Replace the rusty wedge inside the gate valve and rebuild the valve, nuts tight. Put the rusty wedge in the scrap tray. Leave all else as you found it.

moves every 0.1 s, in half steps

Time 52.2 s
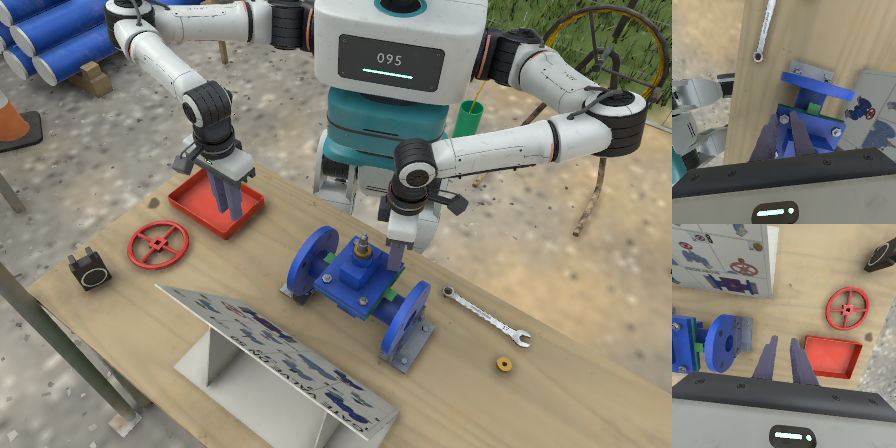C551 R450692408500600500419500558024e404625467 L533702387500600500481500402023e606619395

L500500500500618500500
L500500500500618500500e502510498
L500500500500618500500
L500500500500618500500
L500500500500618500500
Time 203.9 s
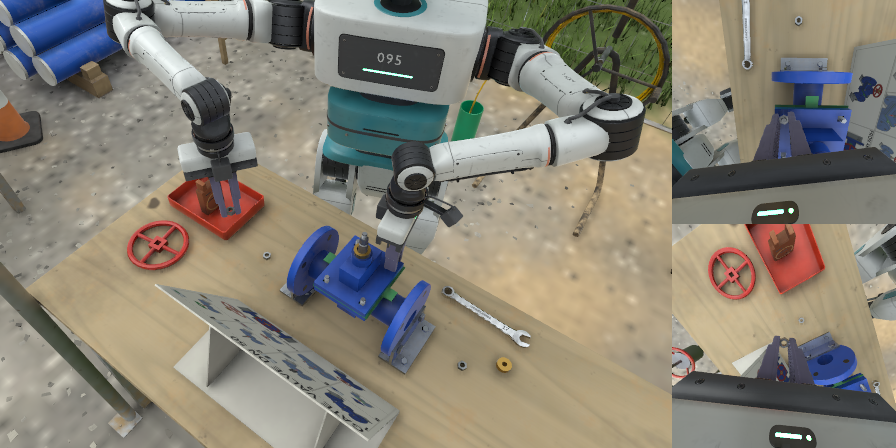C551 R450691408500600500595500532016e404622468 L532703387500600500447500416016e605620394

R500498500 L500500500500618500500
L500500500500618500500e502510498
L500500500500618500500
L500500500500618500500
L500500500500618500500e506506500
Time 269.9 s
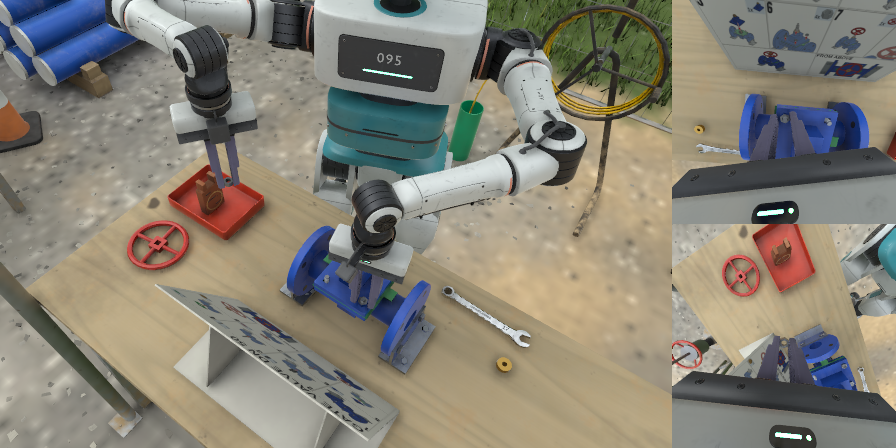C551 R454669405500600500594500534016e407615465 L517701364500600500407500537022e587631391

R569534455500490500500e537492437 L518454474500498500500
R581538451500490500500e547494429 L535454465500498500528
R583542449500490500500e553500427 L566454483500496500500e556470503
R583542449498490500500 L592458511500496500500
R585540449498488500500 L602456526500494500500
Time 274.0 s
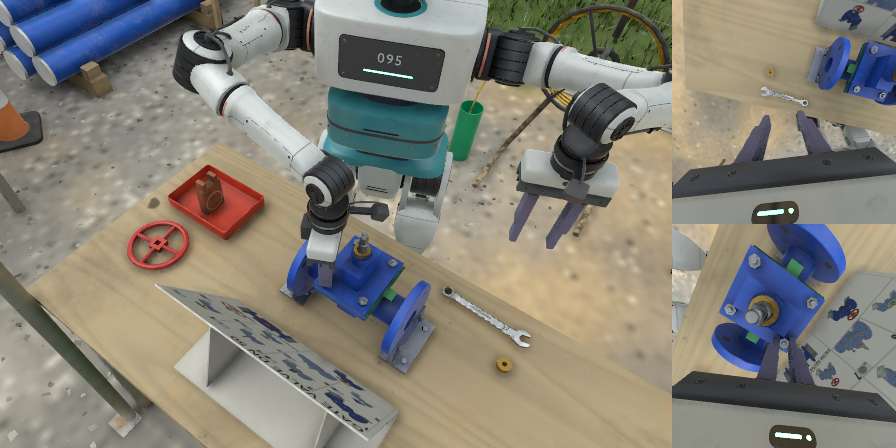C551 R499703377500600500472500404016e446619427 L586666375500600500403500523050e645621415

R498502502500614500500e508482502
R500502504500614500500
R500502504500614500500
R500502504500614500500e512480502
R500502502500614500500
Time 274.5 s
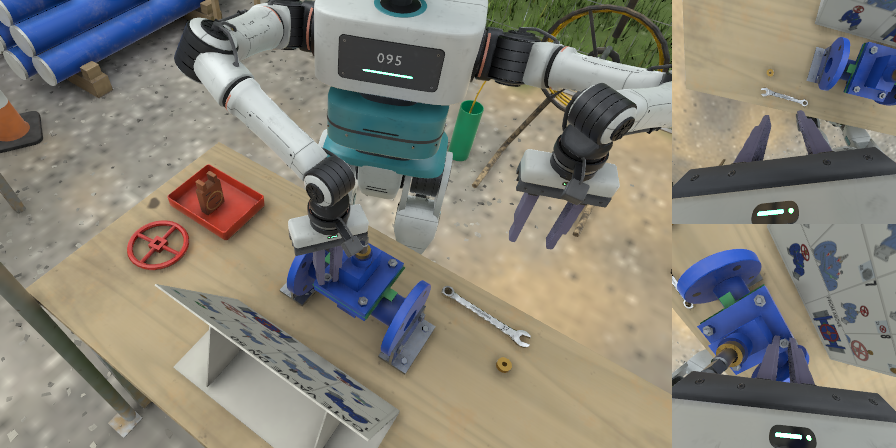C551 R499703377500600500405500469016e448614428 L586666375500600500403500523050e645621415

R500502502500614500500
R500502502500614500500
R500502502500614500500e516476504
R500502502500614500500
R500502502500614500500
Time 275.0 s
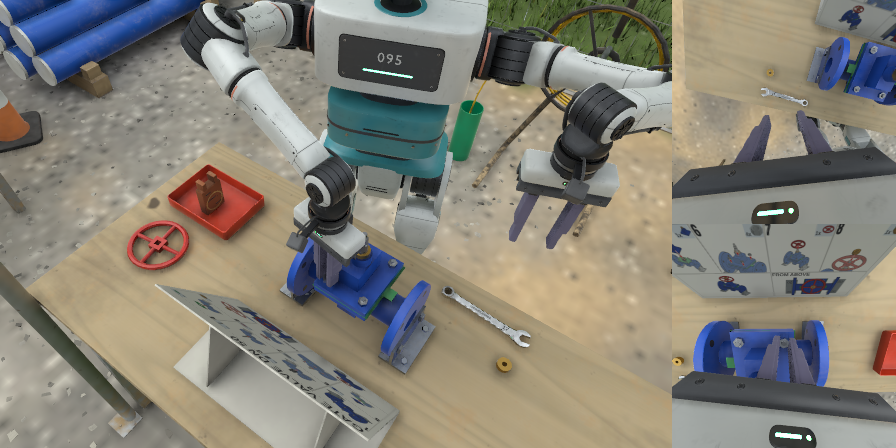C551 R499703377500600500436500577016e452608428 L586666375500600500403500523050e645621415

R500502502500614500500
R500502502500614500500e510490502
R500502502500614500500
R500502502500606500500
R500502502500566500500
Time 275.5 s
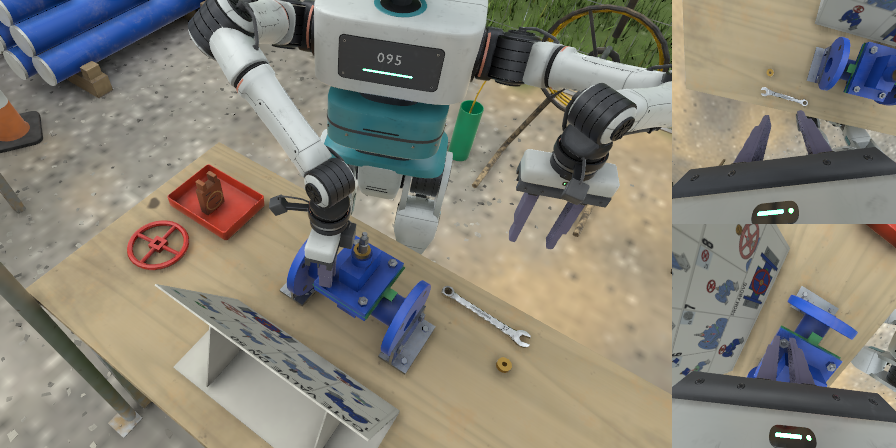C551 R499703377500600500531500595016e456604429 L586666375500600500403500523050e645621415

R500502502500524500500
hold
hold
R500502502500498500510
R500502502500498500507
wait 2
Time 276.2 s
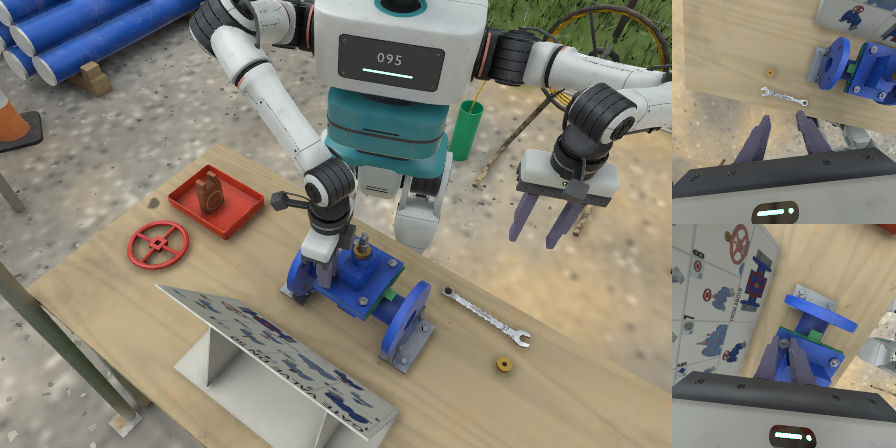C551 R499704377500600500535500594026e457603429 L586666375500600500403500523050e645621415

R500500500500496500500
R498492500500480500500
R494484500500458500500
R496488500500426500500
R498496500500398500500
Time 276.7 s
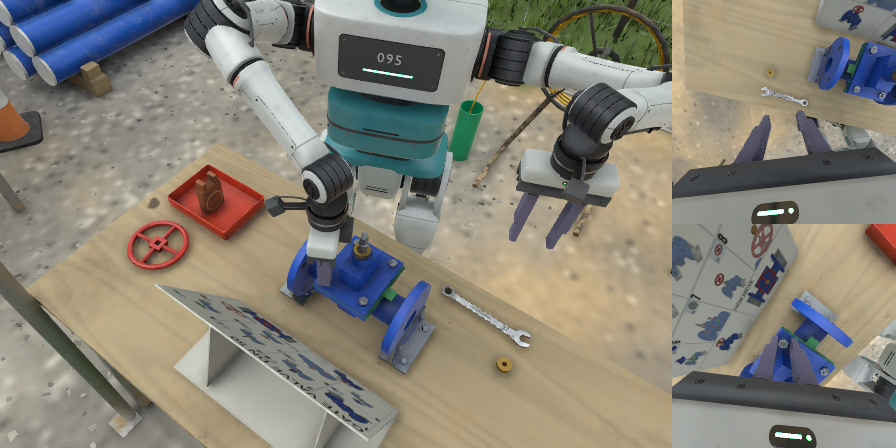C551 R498702377500600500512500599023e454604430 L586666375500600500403500523050e645621415

R500500498500384500500
R500500500500382500500
R500500500500382500500
R500500500500382500500
R500500500500382500500
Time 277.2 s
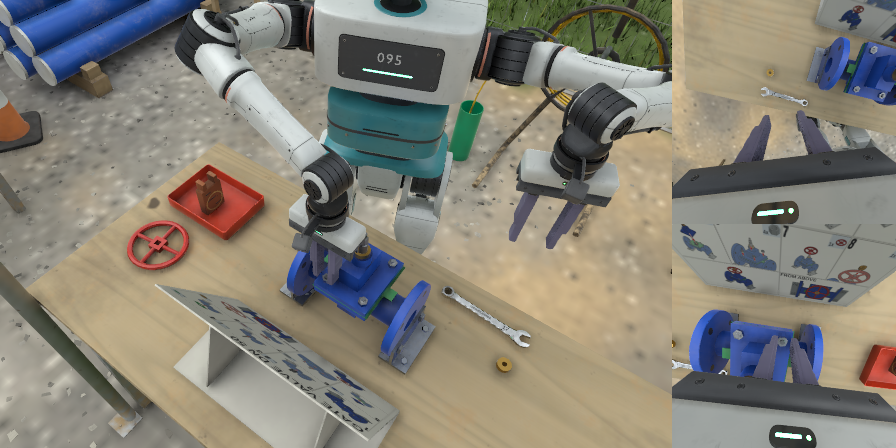C551 R499701377500600500412500547023e449611428 L586666375500600500403500523050e645621415

R500500500500382500500e490516498
R500500500500382500500
R500500500500382500500
R500502500500382500500
R500500500500382500500
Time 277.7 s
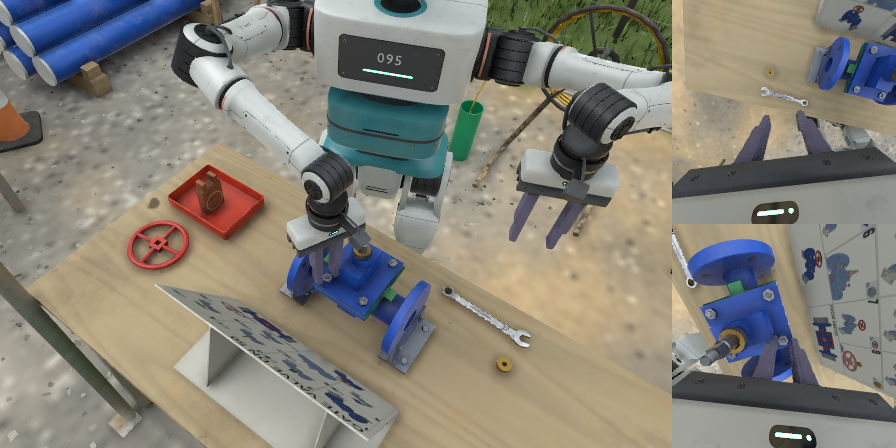C551 R499701377500600500419500441023e446617428 L586666375500600500403500523050e645621415

R500500500500382500500e496512498
R500500500500382500500
R500500500500382500500
R500500500502382500500
R500500498500382500500
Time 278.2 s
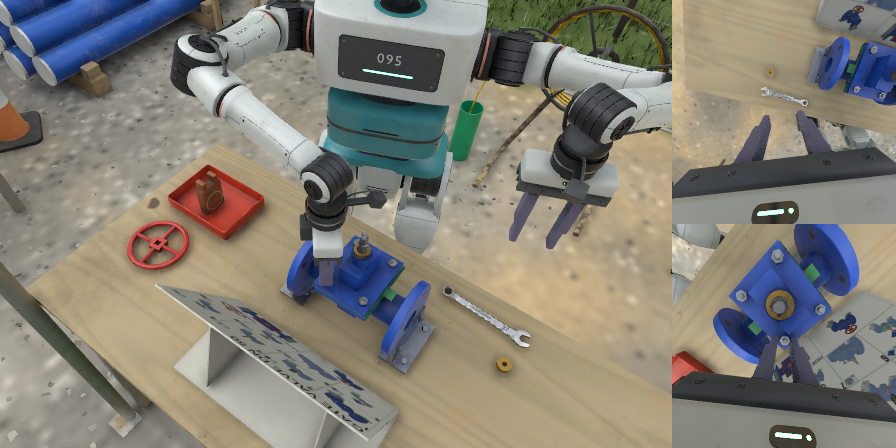C551 R499701377500600500517500402023e444621427 L586666375500600500403500523050e645621415

R500502500500382500500
R500500500500382500500e500506498
R500500500500382502500
R500500500500382502500
R500502502500388500500
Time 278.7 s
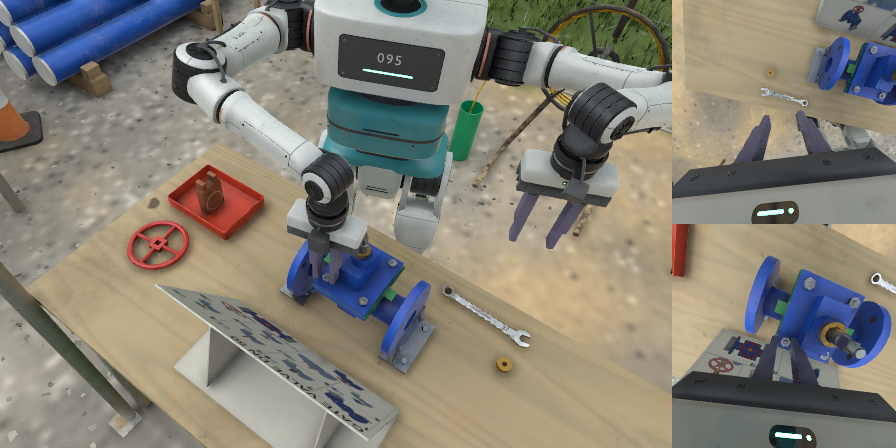C551 R499701377499600500596500473023e443624427 L586666375500600500403500523050e645621415

R502508500500416500500
R504514500500448500500
R504510500500476500500
R502502500500494500477
hold
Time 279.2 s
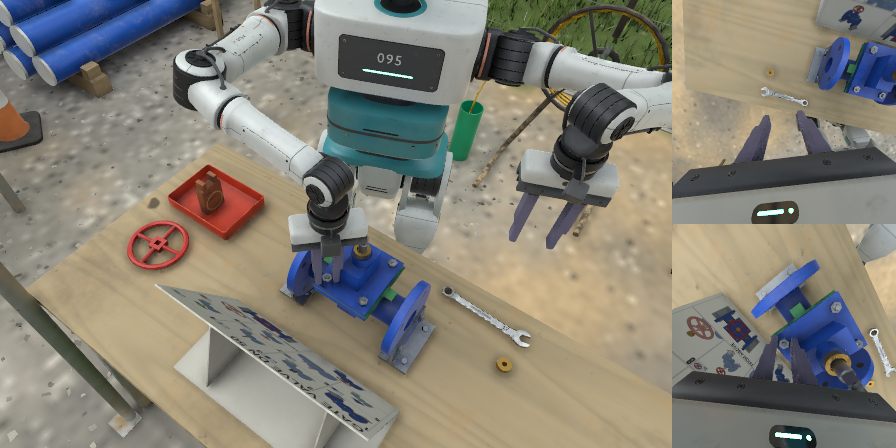C551 R499703377500600500599500517023e443627426 L586666375500600500403500523050e645621415

R500500500
hold
hold
hold
R500500500500508500500
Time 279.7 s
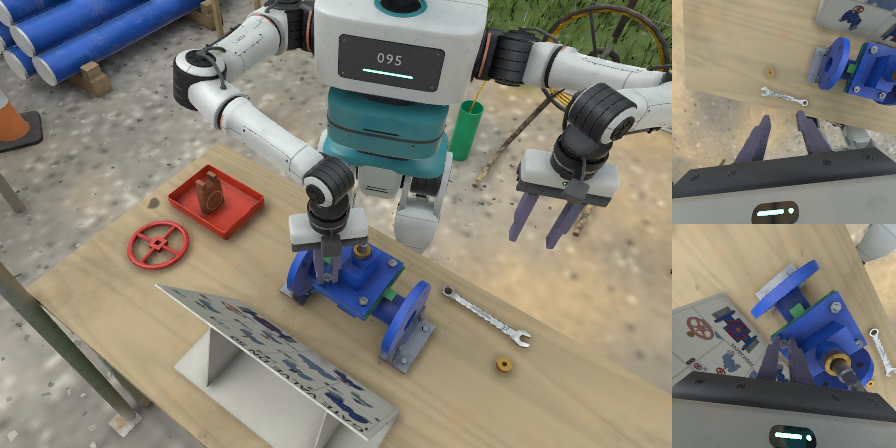C551 R499703377500600500599500517016e443627426 L586666375500600500403500523050e645621415

R500500500500550500500
R500500500500594500500e504488500
R500500500500614500500
R498500500500618500500
R498500500500618500500
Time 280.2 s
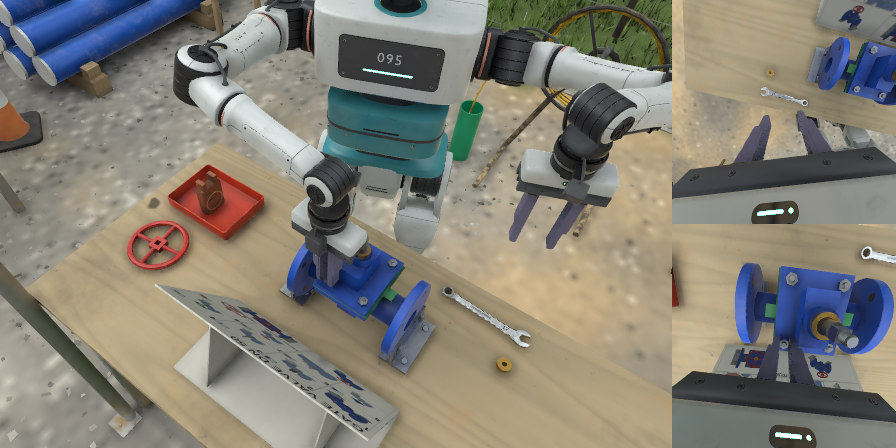C551 R499703377500600500573500431016e444625426 L586666375500600500403500523050e645621415

R498500500500618500500e504484502
R498500500500620500500
R498500500500620500500
R498500502500618500500
R498500502500618500500
